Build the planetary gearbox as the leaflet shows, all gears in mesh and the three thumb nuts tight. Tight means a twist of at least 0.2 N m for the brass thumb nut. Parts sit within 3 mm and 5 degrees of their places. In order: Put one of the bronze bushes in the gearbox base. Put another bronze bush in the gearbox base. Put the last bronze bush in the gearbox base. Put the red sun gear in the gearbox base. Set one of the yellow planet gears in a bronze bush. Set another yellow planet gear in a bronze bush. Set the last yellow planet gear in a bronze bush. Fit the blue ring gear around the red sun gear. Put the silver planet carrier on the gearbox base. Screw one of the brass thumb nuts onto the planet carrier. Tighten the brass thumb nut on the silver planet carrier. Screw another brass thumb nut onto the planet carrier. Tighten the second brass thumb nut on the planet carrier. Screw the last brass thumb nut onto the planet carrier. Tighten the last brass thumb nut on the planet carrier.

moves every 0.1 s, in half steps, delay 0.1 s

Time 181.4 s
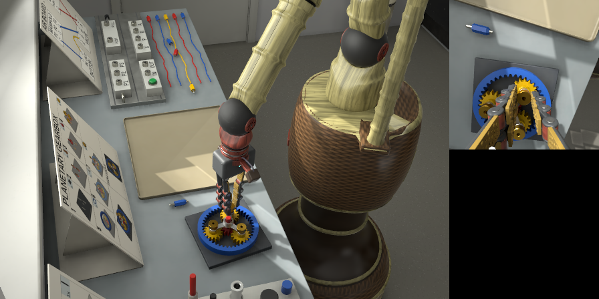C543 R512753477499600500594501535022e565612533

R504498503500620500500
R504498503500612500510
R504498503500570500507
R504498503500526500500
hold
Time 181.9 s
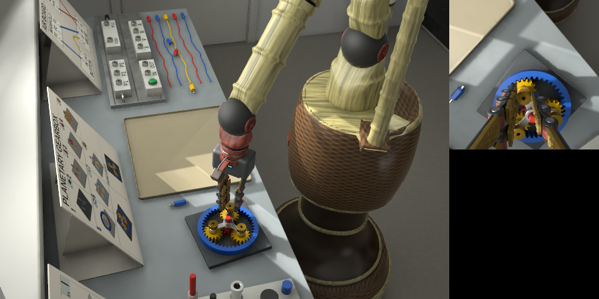C543 R512753477499600500587501451023e565612533

hold
hold
hold
hold
R503488501500450500500
R503480501500400500500
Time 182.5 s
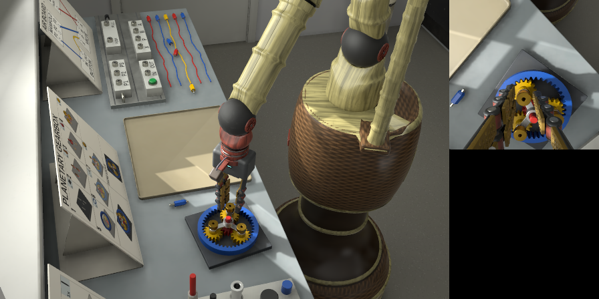C543 R512752477500600500593501463029e565612533

R501480502500382500500
R501486502500382500500
R501492502500382500500
R503496501500382500500
R503496501500382500500
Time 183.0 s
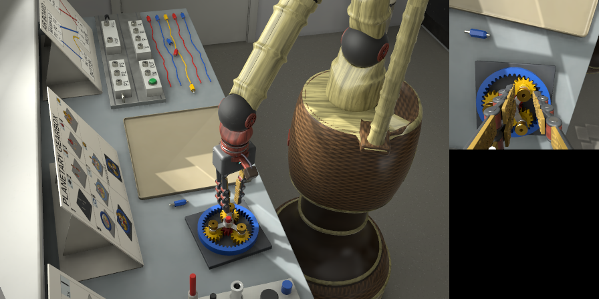C543 R512750477499600500575500566029e566610534

R503496501500382500500
R501496502500382500500
R502496504500384500500
R501496502500384500500
R503496501500382500500
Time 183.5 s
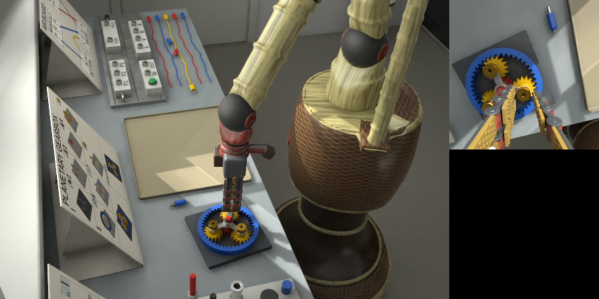C543 R512750477500600500476500597029e566610534

R503496501500382500500
R501496502498384501500
R501498502498384501500
R501498502501382502500
R503496501501382502500
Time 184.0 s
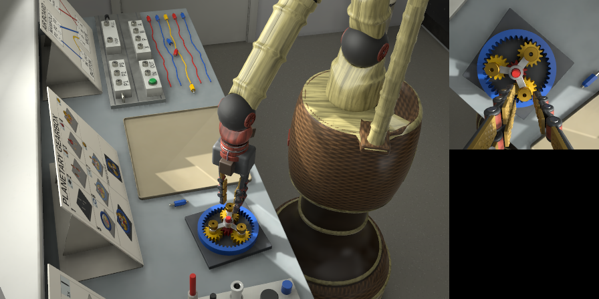C543 R512750477499600500401499513029e566610534

R503496501500384500500
R504496503500384500500
R501500502500382500500
R501506502500382500500
R503512501498380501500
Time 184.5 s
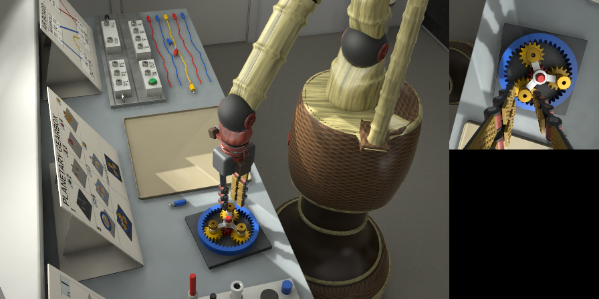C543 R512751477500600500443500418029e565611533

R503510501498380501500
R504504503501388502471
R502500504501430502500
R503498501500474500500
Re501512502
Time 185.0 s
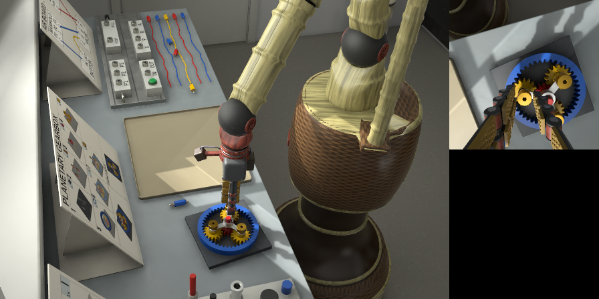C543 R512753477500600500505500400028e565612533

R501496502
hold
hold
hold
hold
